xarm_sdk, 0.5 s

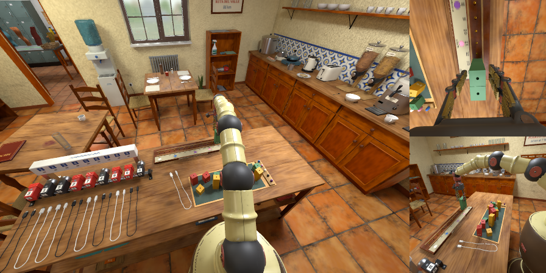R 695 -495 162, 0 -1 -100, 92 -39 0, 58. Base. Camera 47 134 947, 57 -45 -69, -61 -79 0
arm.set_servo_cartesian([694.8, -495.3, 162.3, 179.9, 0.7, 67.1])
arm.set_gripper_position(376)
base.move(0.0, 0.0, 0.0)

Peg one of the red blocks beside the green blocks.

arm.set_servo_cartesian([694.5, -495.6, 171.8, 179.8, 0.7, 67.1])
base.move(0.1, 0.1, 0.0)
